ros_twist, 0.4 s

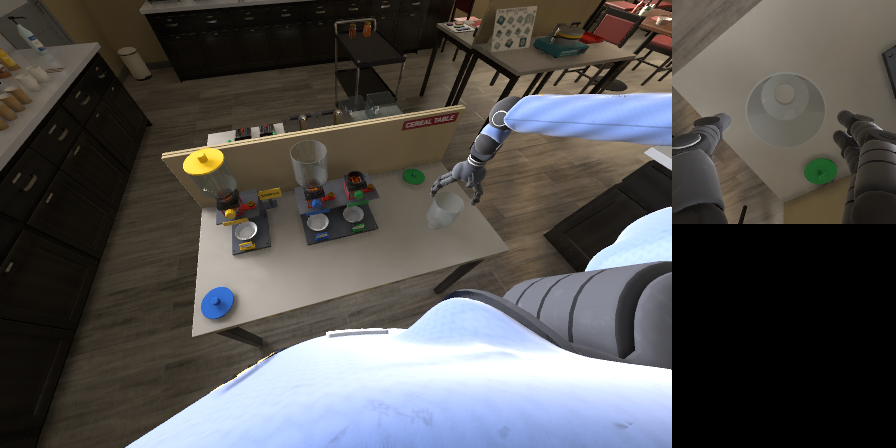R 598 -663 213, 1 0 -100, 59 81 0, 140, tips 0 -82 177, 15 81 179, -15 81 179. Base. Head -15 56. Camera 123 -29 934, 54 -14 -83, -26 -97 -1

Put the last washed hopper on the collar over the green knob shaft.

twist: {linear: {x: -0.006, y: 0.009, z: -0.073}, angular: {x: 0.00, y: 0.00, z: 0.00}}
gripper: {position: 0.112}
thumb: {thumb_x: 0.000, thumb_y: 0.012, thumb_z: 0.001}
index: {index_x: 0.000, index_y: -0.029, index_z: 0.000}
middle: {middle_x: 0.000, middle_y: -0.030, middle_z: 0.001}
cmd_vel: {linear: {x: 0.000, y: 0.000}, angular: {z: 0.000}}
head: {pan: 0.00, tilt: 0.00}
